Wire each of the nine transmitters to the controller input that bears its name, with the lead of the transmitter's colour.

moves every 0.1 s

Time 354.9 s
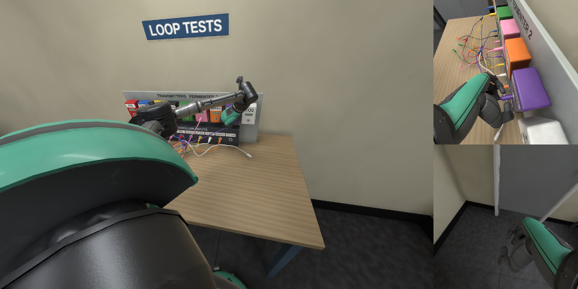C540 R642595219502589546594514468011t518528607i518565608m507543574r490540566l479539560e584520131 L514597408526584547596472495010t518470606i518434608m506456571r490459563l478460557e455551341 E552537

R493504522501482497500 L494484487500501500500r500500502l500500502
R491505521502482497500 L491479478500506501500i500501500m500500502r500500502
R489507520502482497500 L491479472499512501500r500500502l501500501
R487508519502482497500 L492484473499516502500l501500501
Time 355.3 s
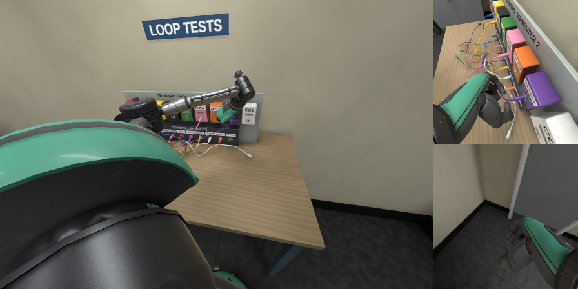C540 R637598228494588547599510494012t518528607i518566608m507543574r490540566l479539560e585526131 L511589399531585543595473484010t518471606i518435608m506456574r490459566l478460559e446547340 E552537

R486509519502482497500 L495490477499518502500
R485510518502482498500 L497496480499518502500l500501501
R484511517502482498500 L498499481499518502500
R482511516502482498500 L499501482499518502500
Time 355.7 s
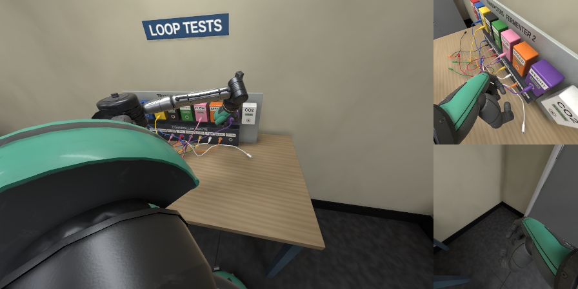C540 R630603235484588546598507521012t518528607i518566608m507543574r490540566l479539560e586532131 L510587390538586533589476460010t518471606i518435608m506456574r490459566l478461560e436542337 E552537

R480513514502482498500 L499502484500518502500
R477514513502482498500 L500503485500517502500
R475515512502482499500 L500504485500517502500
R473516511503482499500 L501505485500518502500
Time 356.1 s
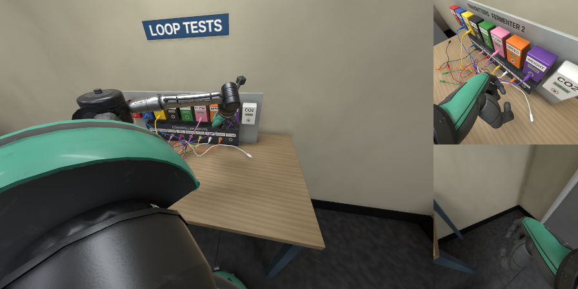C540 R620609241475587542589504546012t518528607i518566608m507543574r490540566l479539560e586540131 L510589383543587523577479439010t518471606i518435608m506456574r490459566l478461560e429538333 E552537

R471517509503482499500 L501506486500518502500
R470517506502485499500 L501506486500518501500
R473516504502490499500 L501506486501517501500
R477513502501495500500 L501507486501517502500
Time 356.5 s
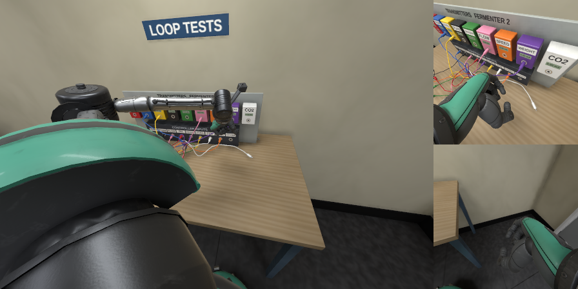C540 R608616243468586540579501562012t518528607i518566608m507543574r490540566l479539560e586545131 L511592377545588512559481422010t518471606i518435608m506456574r490459566l478461560e423534330 E552537

R482509501 L502508486501517502500
R490505500500499500500 L502507488501516501500
L502507489500513501500
L502507489500508501500
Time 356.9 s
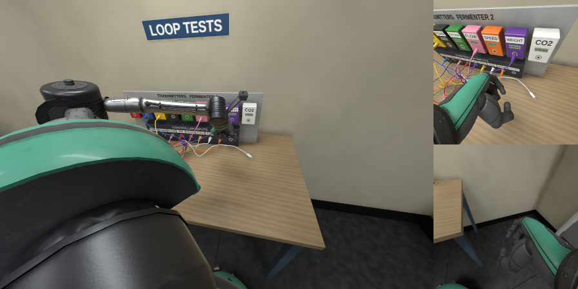C540 R605618243468586539578501563012t518528607i518566608m507543574r490540566l479539560e585546131 L512595371545589503542482411010t518471606i518435608m506456574r490459566l478461560e420531327 E552537

L502506490500504500500
L501503494500502500500
L500501498
hold
hold
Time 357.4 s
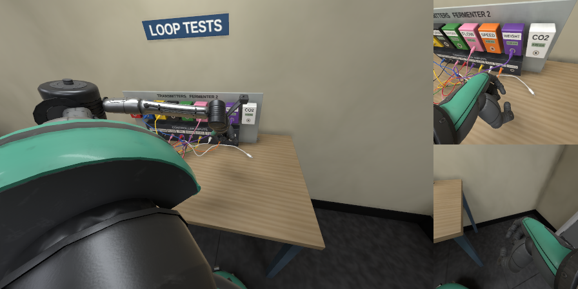C540 R605618243468586539578501563012t518528607i518566608m507543574r490540566l479539560e585546131 L512596369545589502540483410010t518471606i518435608m506456574r490459566l478461560e419530326 E552537

B499502503
B498506511
B495512524
B492518538
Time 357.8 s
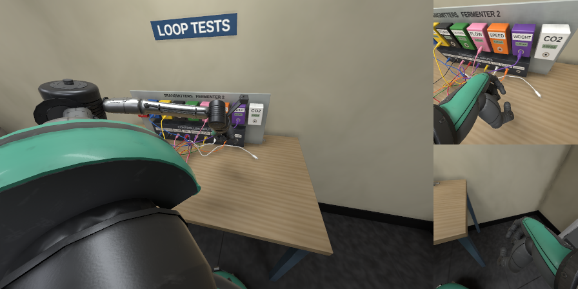C540 R604619243467586539578501563012t518528607i518566608m507543574r490540566l479539560e584546130 L512596369544590503540483410010t518471606i518435608m506456574r490459566l478461560e421530328 E552537

B489525550
B487530559
B485533567
B484535574
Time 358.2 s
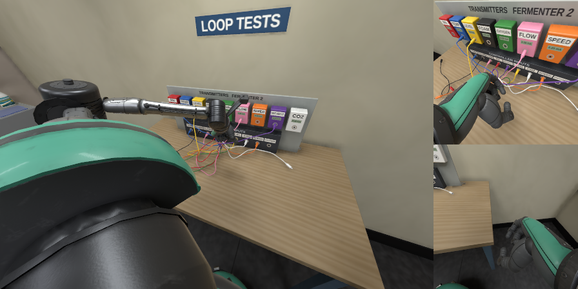C540 R605618243467586539578501563012t518528607i518566608m507543574r490540566l479539560e584546127 L512596369545589502540482410010t518471606i518435608m506456574r490459566l478461560e424530327 E552537

B483537578
B482538579
B482538578
B483536575
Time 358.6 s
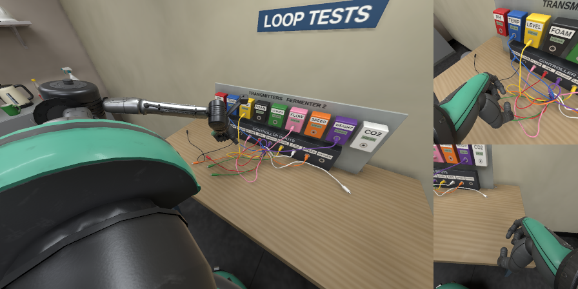C540 R605618243468586539578501563012t518528607i518566608m507543574r490540566l479539560e584546127 L512596369545589502540482410010t518471606i518435608m506456574r490459566l478461560e424530327 E552537

B485534570
B486530562
B489525552
B491520541
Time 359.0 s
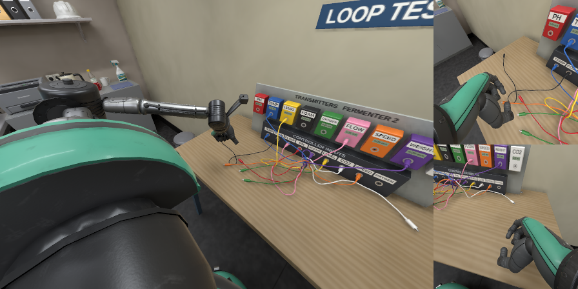C540 R605618243468586539578501563012t518528607i518566608m507543574r490540566l479539560e585546129 L512596369545589502540482410010t518471606i518435608m506456574r490459566l478461560e423530326 E552537

B494514529
B497508516
B500504508
R502501499 B502506512
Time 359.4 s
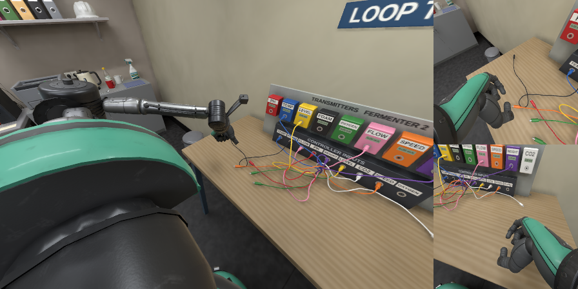C540 R605618243468586539578501563012t518528607i518566608m507543574r490540566l479539560e585546131 L512596369545589502540482410010t518471606i518435608m506456574r490459566l478461560e420530327 E552537

B504512524
B505519537
B506526549
B508532559
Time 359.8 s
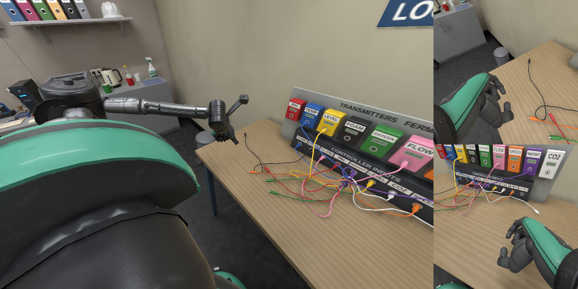C540 R605618243467586539578501563012t518528607i518566608m507543574r490540566l479539560e583546128 L512596369545589503540483410010t518471606i518435608m506456574r490459566l478461560e422530327 E552537

B509536568
B509538573
B509540577
B509540579
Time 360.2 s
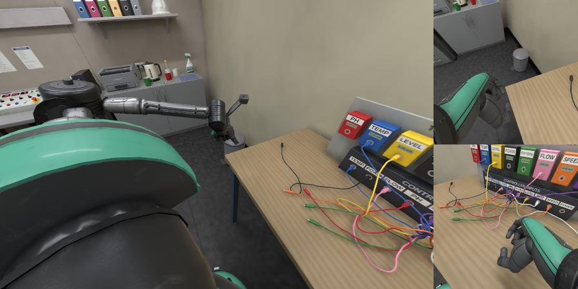C540 R605618243467586539578501563012t518528607i518566608m507543574r490540566l479539560e585546131 L512596369545589502540483410010t518471606i518435608m506456574r490459566l478461560e419530327 E552537

B509540579
B509539575
B508537569
B507532562
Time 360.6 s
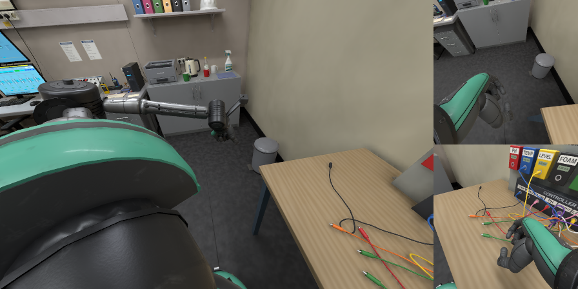C540 R605618243467586539578501563012t518528607i518566608m507543574r490540566l479539560e584546127 L512597369545589502540482410010t518471606i518435608m506456574r490459566l478461560e422530326 E552537

B507527553
B506521542
B504515529
B502508515
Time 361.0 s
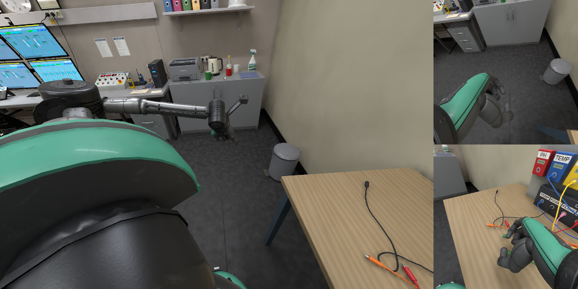C540 R605618243468586539578501563012t518528607i518566608m507543574r490540566l479539560e585546129 L512597369545589502540482410010t518471606i518435608m506456574r490459566l478461560e420530326 E552537

hold
hold
hold
hold
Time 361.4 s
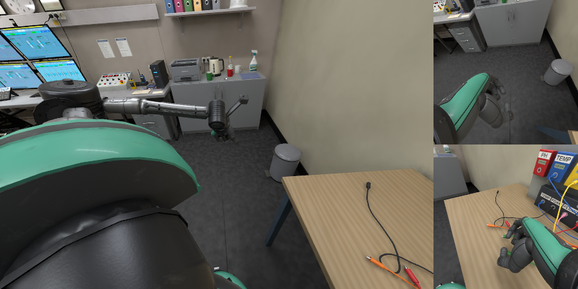C540 R605618243468586539578501563012t518528607i518566608m507543574r490540566l479539560e585546131 L512596369545589502540483410010t518471606i518435608m506456574r490459566l478461560e419530327 E552537

hold
hold
hold
hold
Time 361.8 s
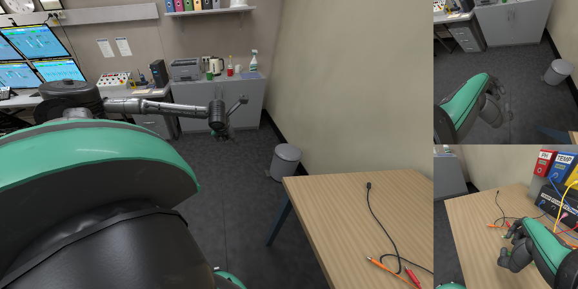C540 R605618243468586539578501563012t518528607i518566608m507543574r490540566l479539560e585546131 L512596369545589502540482410010t518471606i518435608m506456574r490459566l478461560e420530326 E552537

E498500
E486500
E463500
E433500
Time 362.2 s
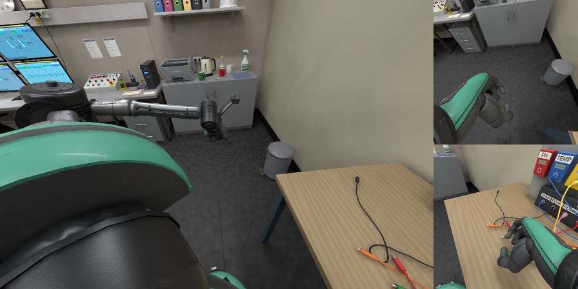C540 R604618248466586538575501566012t518528607i518566608m507543574r490540566l479539560e590546135 L505596369545589505544483412010t518471606i518435608m506456574r490459566l478461560e415530322 E549537

E401500
E374500
E352500
E338500
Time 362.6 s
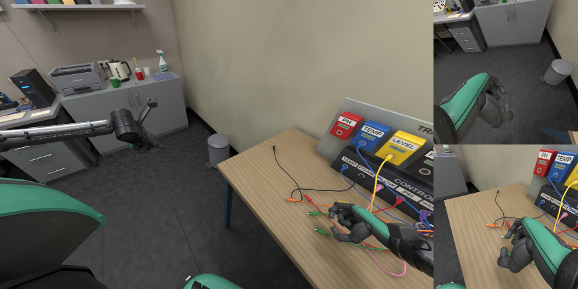C541 R577618299451586514528501596012t518528607i518566608m507543574r490540566l479539560e625546196 L430596350536589527584483448010t518471606i518435608m506456574r490459566l478461560e378530262 E517537

E333500
E336500
E348500
E368500
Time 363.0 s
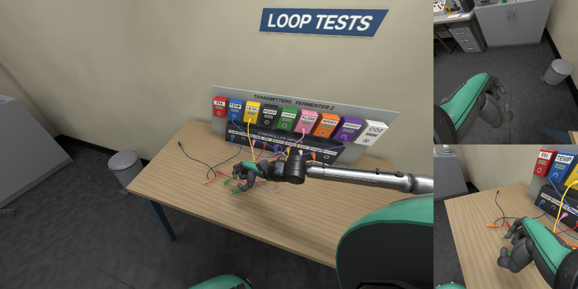C541 R515618331453586480462501592012t518528607i518566608m507543574r490540566l479539560e617546281 L368596278510589544598483513010t518471606i518435608m506456574r490459566l478461560e383530177 E478537

E395500
E427500
hold
hold
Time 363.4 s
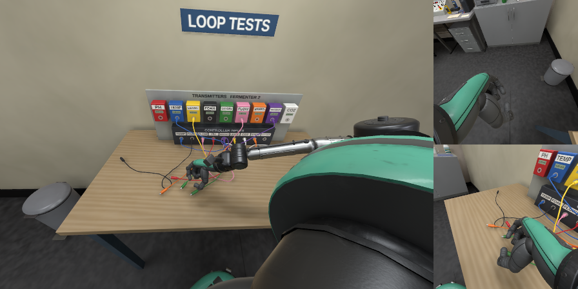C540 R483618331462586467435501576012t518528607i518566608m507543574r490540566l479539560e595546314 L359596235496589545589483542010t518471606i518435608m506456574r490459566l478461560e404530143 E460537

hold
hold
hold
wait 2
R501509502500501500500
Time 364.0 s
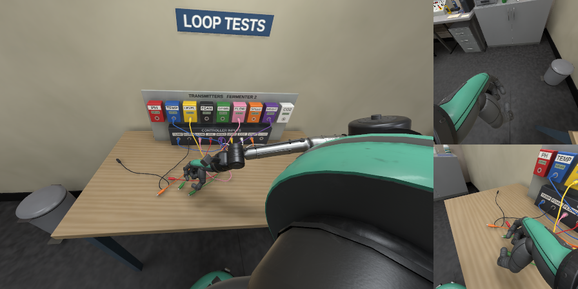C540 R482618330462586466434501576012t518528607i518566608m507543574r490540566l479539560e594546315 L359596233496589545589483543010t518471606i518435608m506456574r490459566l478461560e405530142 E459537

R503518504501502500500
R503527504501502501500
R502530504501502501500
R501527503
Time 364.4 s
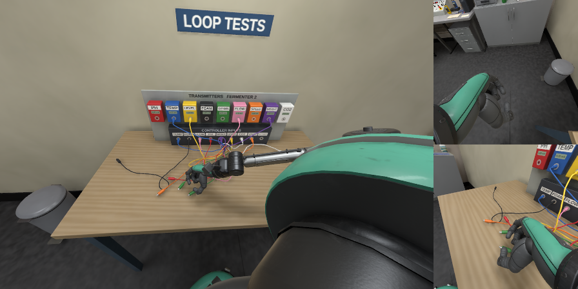C540 R482626332461586468436500577012t518528607i518566608m507543574r490540566l479539560e594554313 L359596233496589545589483543010t518471606i518435608m506456574r490459566l478461560e405530142 E459537

R501520502
R500511501
hold
hold
